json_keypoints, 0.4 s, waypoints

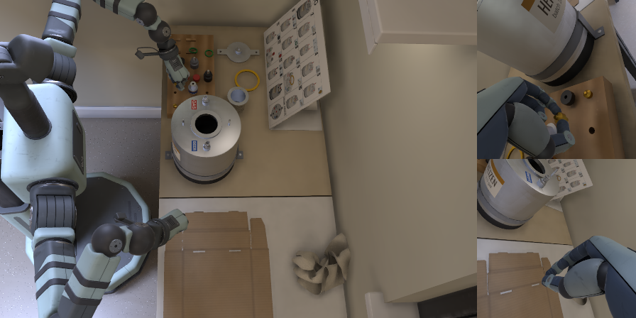R 360 -263 1048, 0 0 -100, 83 56 0, 0, tips 13 37 104, 14 46 105, 5 37 57, -8 35 50. L 416 284 854, 1 0 -100, -50 86 0, 4, tips 14 -27 90, 15 -49 92, 6 -38 54, -8 -35 49. Base. Camera 372 -599 2264, 14 38 -91, 99 -14 9
{"right": {"points": [359.6, -263.1, 1168.0, 351.7, -269.0, 1048.0, 368.2, -257.7, 1048.0], "thumb": [12.7, 36.8, 103.9], "index": [13.6, 46.3, 104.7], "middle": [5.4, 37.2, 57.0], "ring": [-8.3, 35.2, 50.1]}, "left": {"points": [414.7, 284.0, 973.7, 409.7, 294.6, 853.7, 421.8, 273.9, 853.8], "thumb": [14.5, -26.8, 90.4], "index": [15.2, -49.1, 91.6], "middle": [5.6, -37.5, 54.2], "ring": [-8.1, -34.5, 48.6]}, "base": [0.0, 0.0, 0.000]}

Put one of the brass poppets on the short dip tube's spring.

{"right": {"points": [359.8, -263.4, 1167.8, 351.6, -269.3, 1047.8, 368.5, -257.8, 1047.8], "thumb": [12.6, 39.2, 103.0], "index": [13.8, 43.7, 103.8], "middle": [5.4, 37.2, 57.1], "ring": [-8.2, 35.3, 49.6]}, "left": {"points": [435.5, 246.3, 1056.7, 430.5, 256.1, 936.8, 441.0, 238.7, 936.7], "thumb": [15.2, -29.9, 88.9], "index": [15.7, -45.4, 90.0], "middle": [5.6, -37.5, 54.1], "ring": [-8.1, -35.5, 47.7]}, "base": [-0.2, 0.0, 0.000]}
